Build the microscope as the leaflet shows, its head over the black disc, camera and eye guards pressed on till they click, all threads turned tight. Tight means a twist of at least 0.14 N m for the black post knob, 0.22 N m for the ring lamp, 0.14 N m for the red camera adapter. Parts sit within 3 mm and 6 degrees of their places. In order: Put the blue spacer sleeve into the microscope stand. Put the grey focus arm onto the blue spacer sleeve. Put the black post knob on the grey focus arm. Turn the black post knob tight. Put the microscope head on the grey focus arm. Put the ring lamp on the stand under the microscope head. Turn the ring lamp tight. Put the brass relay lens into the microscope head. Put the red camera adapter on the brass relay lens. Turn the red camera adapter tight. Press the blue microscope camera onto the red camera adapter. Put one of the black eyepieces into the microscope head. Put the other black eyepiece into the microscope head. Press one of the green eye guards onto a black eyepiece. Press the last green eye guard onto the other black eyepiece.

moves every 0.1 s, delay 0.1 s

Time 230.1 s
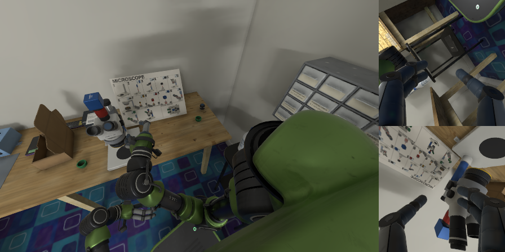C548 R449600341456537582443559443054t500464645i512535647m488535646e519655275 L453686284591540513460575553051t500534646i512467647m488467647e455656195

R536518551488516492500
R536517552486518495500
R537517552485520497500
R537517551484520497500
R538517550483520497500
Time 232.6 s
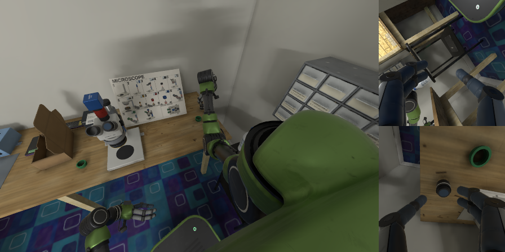C548 R526634434484597520420500440054t500464645i512535647m488535646e529627340 L453686284591540512460575553051t500534646i512467647m488467647e455656194

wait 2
R499499498
R498499498
hold
R499498498
hold
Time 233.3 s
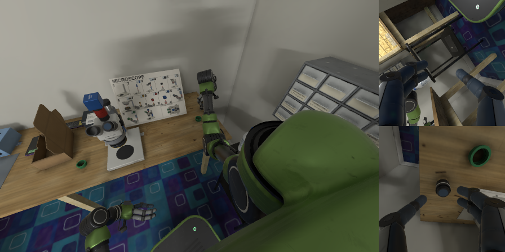C548 R526634433484597520420500440054t500464645i512535647m488535646e529627339 L453686284591540512460575553051t500534646i512467647m488467647e455656194

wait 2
R497507500
R495516502
R493524504
R494527505
R495524504
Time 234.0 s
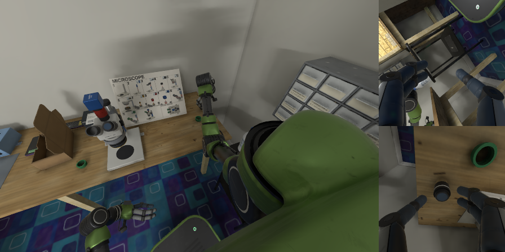C548 R524642435484597520420500440054t500464645i512535647m488535646e528629338 L453686284591540512460575553051t500534646i512467647m488467647e455656194

R496519503
R498510502
R499504500
hold
hold
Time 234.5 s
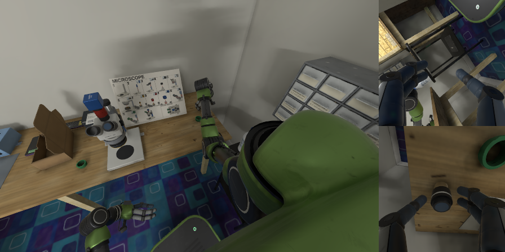C548 R523647436484597520420500440054t500464645i512535647m488535646e528630337 L453686284591540512460575553051t500534646i512467647m488467647e455656194

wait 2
Rt500504500i500496500m500496500
Rt500505500i500495500m500495500
Rt500505500i500495500m500495500
Rt500505500i500495500m500495500
Rt500505500i500495500m500495500
Rt500505500i500495500m500495500
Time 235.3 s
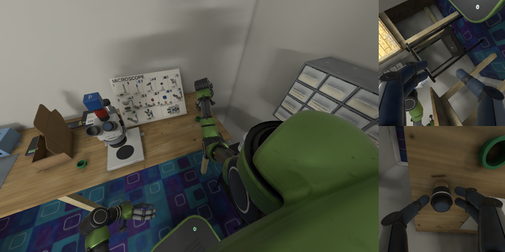C548 R523647436484597520420500440042t500470645i512529647m488529646e528630337 L453686284591540512460575553051t500534646i512467647m488467647e455656194

Rt500505500i500495500m500495500
Rt500505500i500495500m500495500
Rt500505500i500495500m500495500
Rt500500499i500499500m500499500
Rt500508497i500494498m500495498
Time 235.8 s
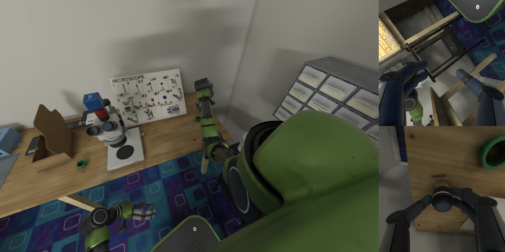C548 R523647436484597520420500440032t500475646i512524647m488524647e528630337 L453686284591540512460575553051t500534646i512467647m488467647e455656194

Rt500516494i500488496m500489496
R500497499t500522492i500483494m500484495
R500488499
R498478498501500500500i500483494m500484495
R489469495502499498500t500519493
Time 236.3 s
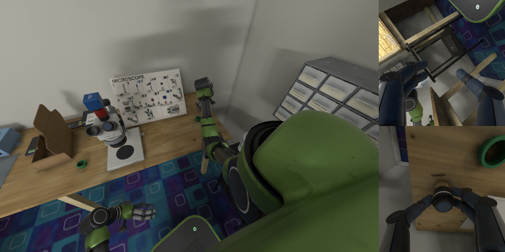C548 R523644436484597521420500440028t500478644i512523647m488523646e528629337 L453686284591540512460575553051t500534646i512467647m488467647e455656194

R477466491503498497500
R463465486504497495500
R452467482506497493500
R446468478507497492500
R445469475507498492500
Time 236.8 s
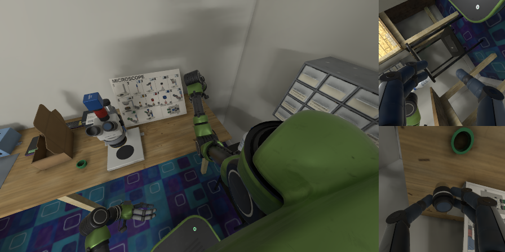C548 R507630430491596527423511437028t500478644i512523646m488523646e518628336 L453686284591540512460575553051t500534646i512467647m488467647e455656194

R447468472508499492500
R449468470508501493500
R452467467509502493500
R454466465509503494500
R456466462509504496500
